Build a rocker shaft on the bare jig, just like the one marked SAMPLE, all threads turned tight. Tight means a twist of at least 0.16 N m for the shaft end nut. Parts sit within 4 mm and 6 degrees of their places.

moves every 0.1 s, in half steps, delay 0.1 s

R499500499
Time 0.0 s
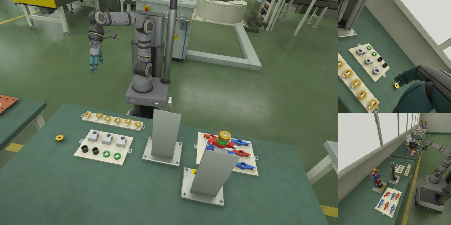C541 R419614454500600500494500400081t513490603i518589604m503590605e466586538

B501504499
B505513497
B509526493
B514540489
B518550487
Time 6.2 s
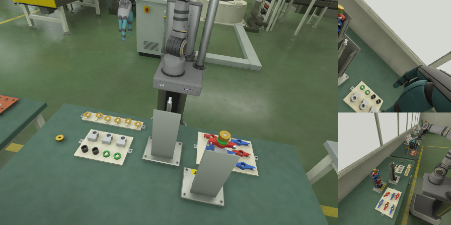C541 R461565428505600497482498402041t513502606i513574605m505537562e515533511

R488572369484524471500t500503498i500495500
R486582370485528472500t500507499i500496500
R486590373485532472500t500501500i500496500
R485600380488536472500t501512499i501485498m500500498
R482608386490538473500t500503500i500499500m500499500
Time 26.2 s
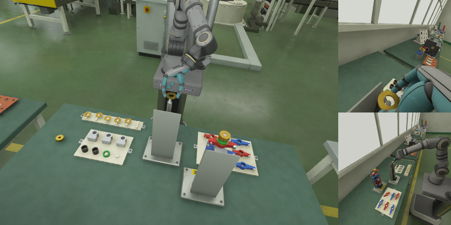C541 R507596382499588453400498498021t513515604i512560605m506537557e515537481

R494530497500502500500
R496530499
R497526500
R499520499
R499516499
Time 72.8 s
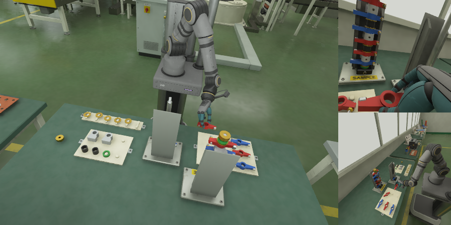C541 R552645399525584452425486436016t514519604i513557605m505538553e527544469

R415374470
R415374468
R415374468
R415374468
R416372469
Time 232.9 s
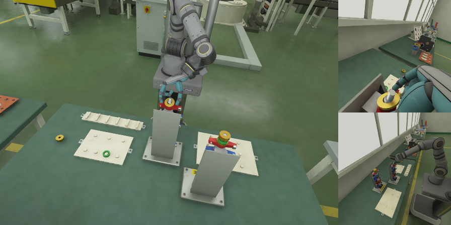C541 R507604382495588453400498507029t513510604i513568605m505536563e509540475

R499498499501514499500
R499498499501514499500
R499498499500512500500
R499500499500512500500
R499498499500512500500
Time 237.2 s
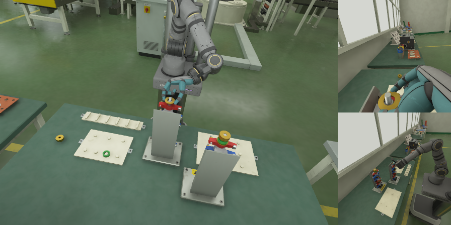C541 R507602383471561426406498535021t513515604i513560605m505536558e513541472

R499500501490500504500
hold
Rt502505500i500496500
hold
hold
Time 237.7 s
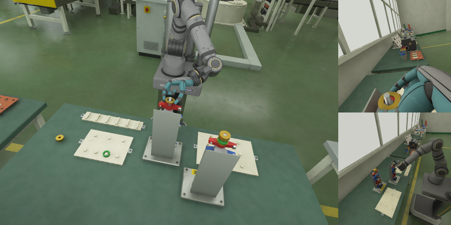C541 R507601383469553421406497535020t513516604i513561605m505536558e514541472

R500500497
R500502497
R500504497t499504499
R499506499
R499506499
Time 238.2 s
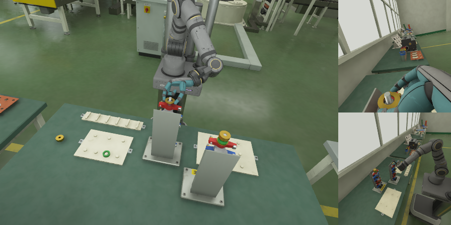C541 R507602383469553421406497535020t514516605i513561606m505536558e514542472

hold
R499504499
R497504500
hold
hold
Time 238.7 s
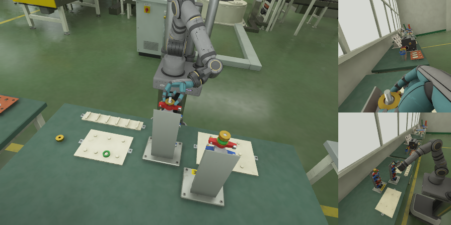C541 R507603382469553421406497535020t513516604i513561606m505536558e514542471

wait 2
R499502499
R499504499
hold
R500504500
hold
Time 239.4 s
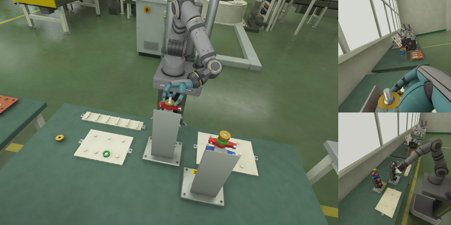C541 R507604382469553421406497535020t513516604i513561606m505536558e514542470

R499502501
hold
hold
hold
Rt500502500i500498500
Rt500501500i500499500
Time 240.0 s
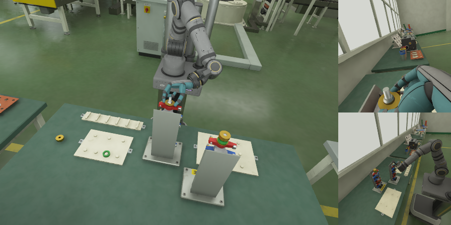C541 R507604383469553421406497535020t513516604i513561606m505536558e514542470

R499500499t500499500i500501500
Rt500498500i500502500
Rt500497500i500502500
Rt500497500i500503500
Ri500504500m500500502
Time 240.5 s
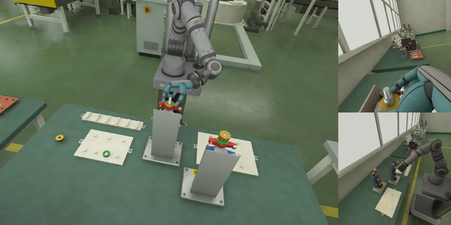C541 R507604382469553421406497535023t513514604i513563606m505536558e514542470

Rt500499500m500500503
Rm500500504
hold
R502496510
R508492530
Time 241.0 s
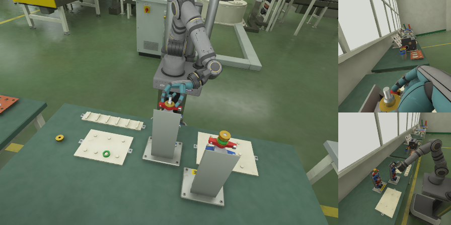C541 R507604382469553421406497535027t513512604i513567606m505536562e514542470

R504496554501500499500
R490506574504498499500
R463526584511498497500
R435546582515496495500
R411564575518494495500
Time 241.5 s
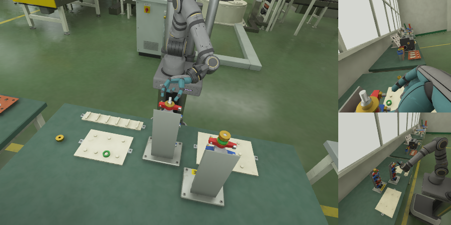C541 R507605392470555422406497534027t513512604i513567606m505536562e515539478

R398574566520492494500
R392582554523492494500
R390586539524492492500
R390592519525492494500
R391594495524492492500
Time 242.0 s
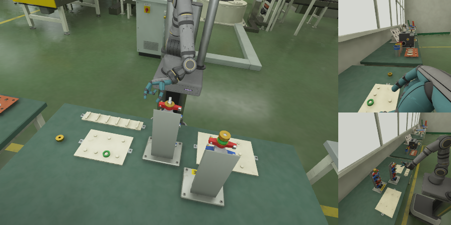C541 R487620405476566429404496529027t513512604i513567606m505536562e512536485

R395596471523492494500
R401594450523492494500
R407594435521492495500
R410592427521492495500e429570415
R411592422520492494500
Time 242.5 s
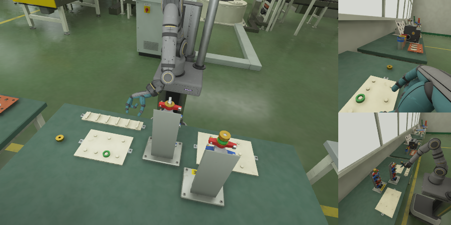C541 R470637400482576438403496524027t513512604i513567606m505536562e503542473

R411590420520492494500
R412590418520492494500
R415588421518492495500
R422580428517492497500
R435566440514494497500
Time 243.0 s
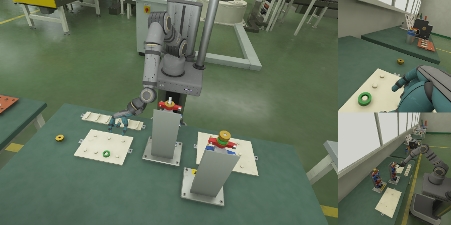C541 R452656384489586450402498518027t513512604i513567606m505536562e490558458

R454546456
R473526474504496499500
hold
hold
hold
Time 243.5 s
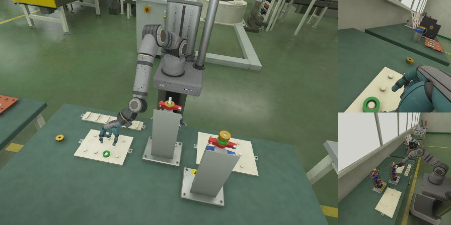C541 R445664377491588454401498515027t513512604i513567606m505536562e486570453

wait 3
R501500499
hold
R503500497
hold
hold
R500498500
hold
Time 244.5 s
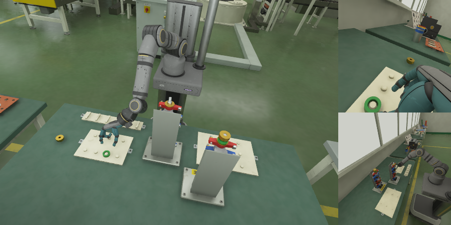C541 R445664377491588454401498515027t513512604i513567606m505536562e486570452

hold
R496508487
R491518475
R489532465
R489540465
R492544473
R495544485
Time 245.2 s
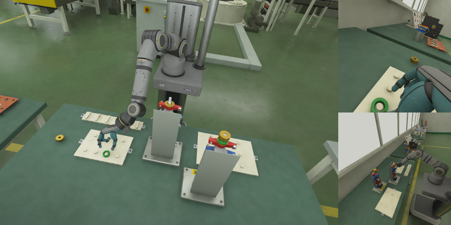C541 R443668372491588454401498515027t513512604i513567606m505536562e485576450

R498532493
hold
hold
hold
hold
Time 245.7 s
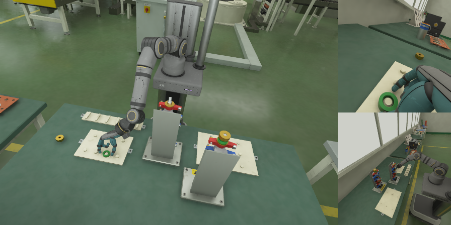C541 R443674370491588454401498515027t513512604i513567606m505536562e485582448

hold
Rt500503500i500497499
Rt500505500i500495499
Ri500495500
Rt499504500i500496500
Rt499504500i500496500
Rt499504500i500496500
Rt500504500
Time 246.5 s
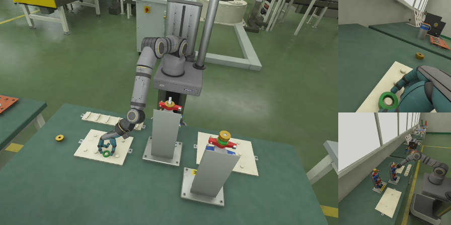C541 R443674370491588454401498515020t513516604i513561605m505536562e485582448

Ri500497499
Rt500507498i501493498m500500498
Rt500511497i501489497m500500497
R500498500t500506499i501494499
R500480500t500504499i501496499m500500497
R503458500m500500497
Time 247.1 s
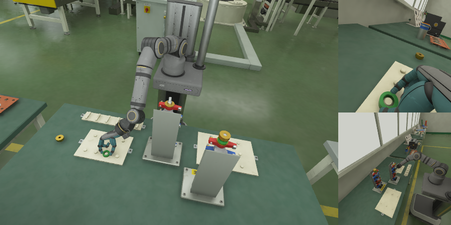C541 R443674370491588454401498515017t513519604i513559605m505536559e485582448

R511430503
R523408505501498499500t500505499m500500498
R537384508501496499500
R547368509501494499500
R554356510500494500500t501507499i500494499m500501499
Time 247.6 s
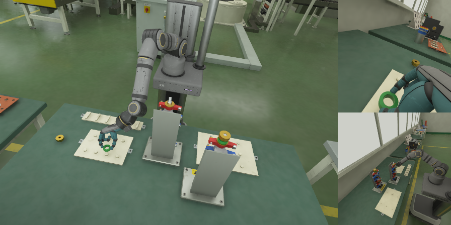C541 R446661371492588454401498514017t513518604i513559605m505536556e486572451

R555350512500494500500t501508499i500492499m500501498
R555348512500494500500t501510499i501491499
R558348512500494500500t501511498i501489498m500501498
R558350512501492499500t501512497i501488497
R558350512t501512497
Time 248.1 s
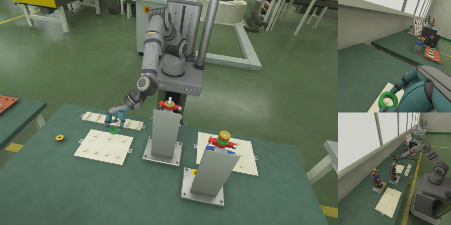C541 R456634373494588453401498510017t513519604i513559605m505538554e491554462

R562352513503492500500t501514497i502486496
R571356513501492501500
R585366515500492500500
R599380518500492500500
R618402522501492499500
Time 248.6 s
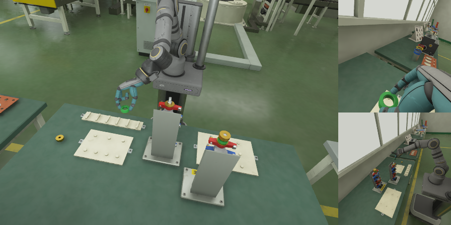C541 R469606375495588453400498505017t513519604i513558605m505538553e499543473

R633426526501492499500
R643456527500492500500
R643480527500492500500
R626498525
R601508519501494499500t501513497i502488497
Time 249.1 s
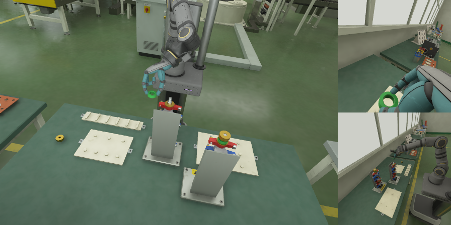C541 R493592380498588453400498500017t513519604i513558605m505538553e507538480

R564508512t501508498i501492498
R533506506t500506499i500494499
R511502503500500500500m500499501
Rt501507499
Ri501493499
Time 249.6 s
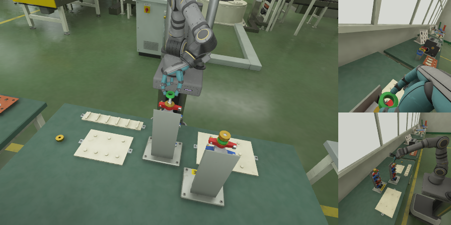C541 R507593382500588453400498498017t513519604i512559605m505538553e510538481

hold
R499502499
R500508500
R501518499
R501530499500500503500
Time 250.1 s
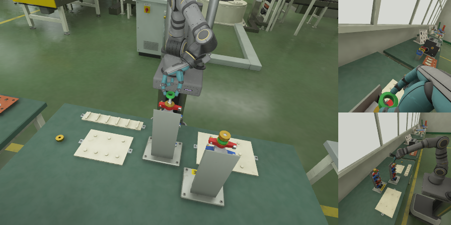C541 R507594382499588453400498498017t513519604i512559605m505537554e510538481

R500536497
R499538499
R499536499500500500500
R497526500
Rt500506499m500500501
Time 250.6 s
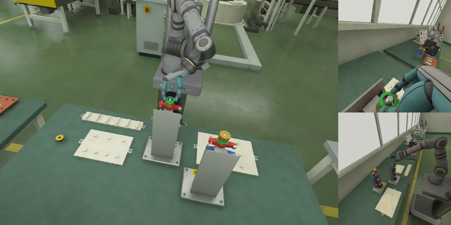C541 R507600382498588453400497498017t513519604i512559605m505537554e510539478

hold
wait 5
R497500500
hold
hold
Rt500503500i500497500
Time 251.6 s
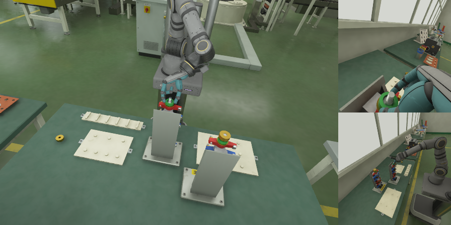C541 R507602382498588453400497498017t513518604i512559605m505537555e510539478

Rt500501500i500501500
Rt500499500
Rt500499500i500502500
Rt500498500i500502500
Rt500497500i500503500
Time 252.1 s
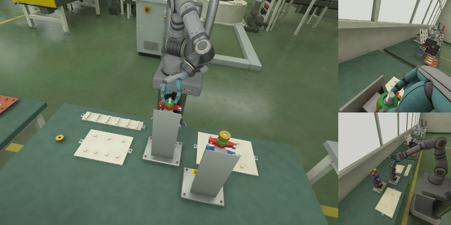C541 R507602382498588453400497498019t513517605i512560606m505537555e510539478

Rt500494500i500506500m500500503
Rt500496500m500500505
Rm500500505
Rm500500504
Rm500500503
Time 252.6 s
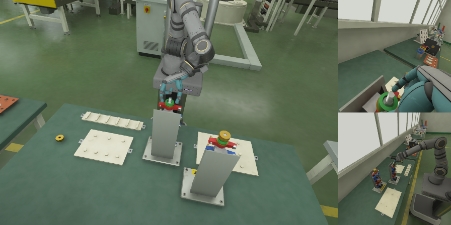C541 R507602382498588453400497498027t512512605i512566606m505537559e510539478

hold
R497496511
R498492534
R481496554
R455508565
R420530559500498500500
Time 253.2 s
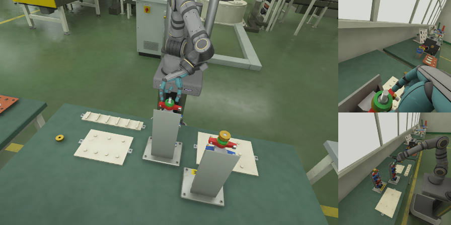C541 R507601385498588453400497498028t512512605i512567606m505537562e511537482

R391550547
R373566533
R362572525501498499500
R360576521501496499500
R359576520
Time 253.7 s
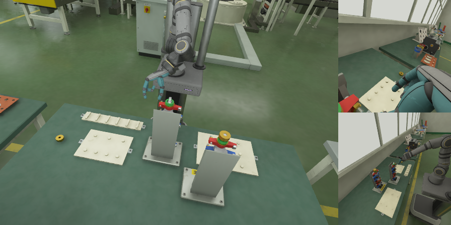C541 R488610395499588453400497497028t512512605i512567606m505537562e511535490

R360576518
R360576518500498500500
R360576515500496500500e430524463
R359576514
R359576511
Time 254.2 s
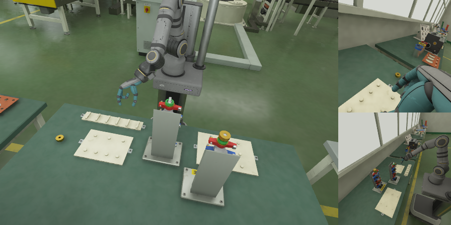C541 R461624398500588453400498495028t512512605i512567606m505537562e502538484

R359576508500498500500
R359576505500496500500
R359576503
R357576501
R357576498499498501500
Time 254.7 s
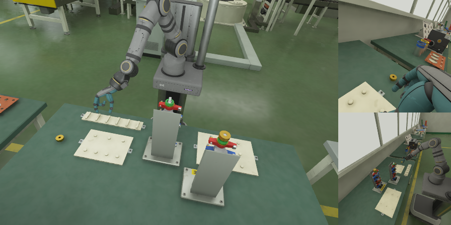C541 R434639400502589454400498492028t512512605i512567606m505537562e486546477

R357576496499496501500
R357576496
R357576496
R358576497
R370566494499498501500
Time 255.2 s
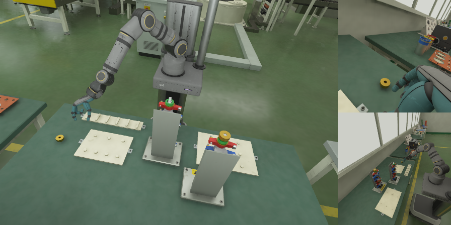C541 R408654400504589454401499490028t512512605i512567606m505537562e471563470

R392552491
R425532486
hold
R481504488499498501500
hold
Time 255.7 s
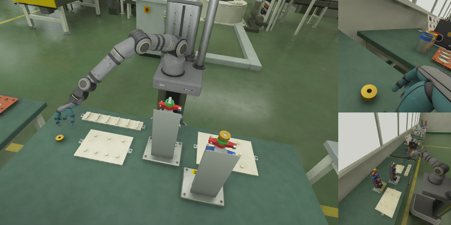C541 R388665399504589454401499489028t512512605i512567606m505537562e469582459

hold
R499500499
hold
B503499500
B510495500
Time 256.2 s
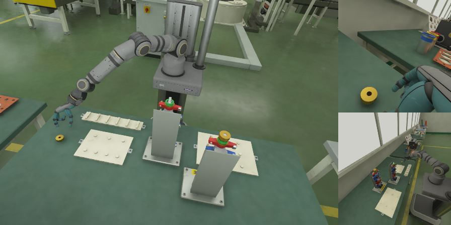C541 R387665399504588453401499489028t512512605i512567606m505537562e469584459

B516492500
B514493500
hold
hold
hold
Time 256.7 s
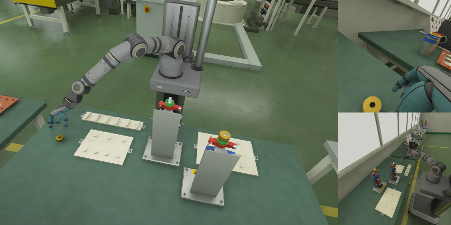C541 R384665394504588453401499489028t512512605i512567606m505537562e466584454

hold
hold
R501508484t500499500i500501500
R502518472
R504532462
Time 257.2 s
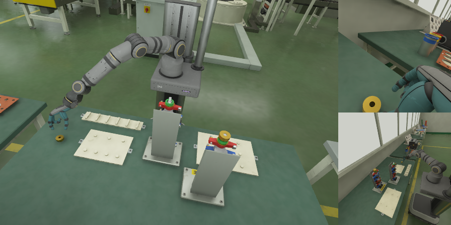C541 R384665393504588453401499489028t512512605i512567606m505537562e466584454

R505542460
R504546470
R504546479
R501534490
R501520496499500501500
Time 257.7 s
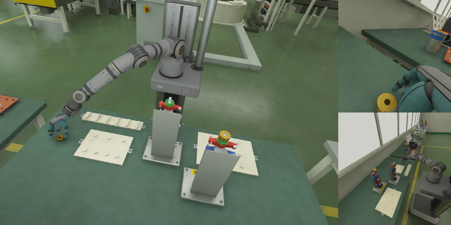C541 R385673387504588453401499488029t512511605i512568606m505537562e468595450

hold
hold
hold
hold
hold
hold
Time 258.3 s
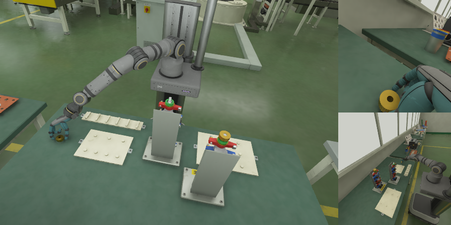C541 R385675387504588453401498488029t512511605i512568606m505537562e467597451

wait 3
Rt500505500i500494500
R501498501
Rt500505500i500494500
Rt500505500i500495500
Rt500504500
Rt500502499i501496499
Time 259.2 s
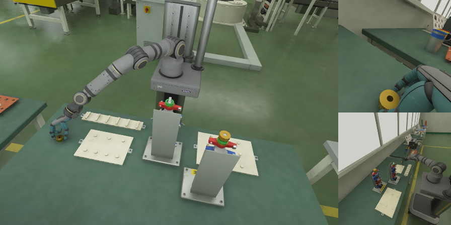C541 R385675387504588453401498488021t513516605i512561606m505537562e467597451

Rt501508498i502490497m500500499
Rt501513497i502485496m500500497
Rt501515497i501485496
Rt501516496m500500497
Rt501517496i502485496m500500497
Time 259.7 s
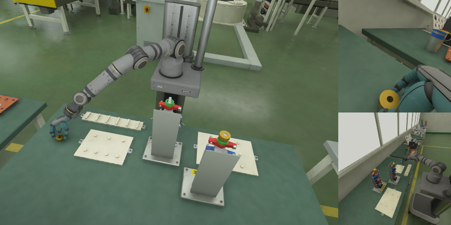C541 R385675387504588453401498488018t513517604i513557605m506537560e467597451

hold
Rm500500497
Rt502515497
hold
Rt501514497i502486497m500500498
R500488500t501513497i502488497m500500498
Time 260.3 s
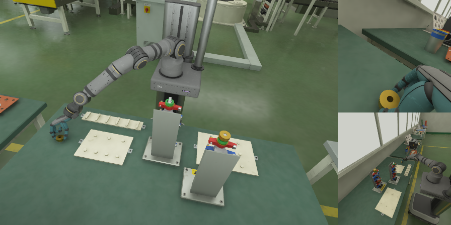C541 R385675387504588453401498488017t513518604i512558605m506537555e467597451

R503470500t500512497i502489497
R517448500t501510498i502490498m500501499
R544432498500502500500t500508498i501492498
R575422497t500509499i501491498
R602414495t501510499
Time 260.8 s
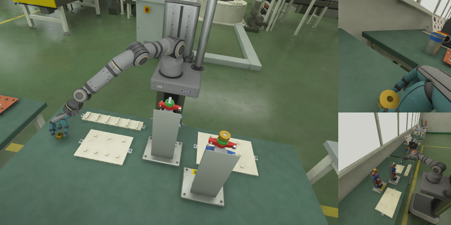C541 R386670387504588453401498489018t513517604i513558605m506538553e468590450

R622410495501502499500t501512498i502489497
R631406496t501511498
R637408496t501509498i501491498
R636408497501502499500t501508498i501492498
R634408499
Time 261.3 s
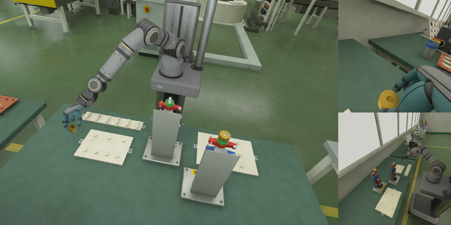C541 R408652386503588453400498490018t513517605i513558605m506538553e480565452

R633406498t501511498i501491498
R630402498500504500500t501514497i501488497
R630402498t501517496i502486496
R630400495e687504516
R630400495500504500500t501515497
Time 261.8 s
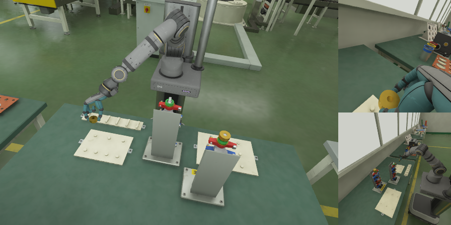C541 R433635385503588453400498491018t513518604i512558605m506538553e512555451

R630398495500504500500t501514497
R631398493
R631398493500504500500t502513498i502487497
R631400493i502488497
R631400493500504500500
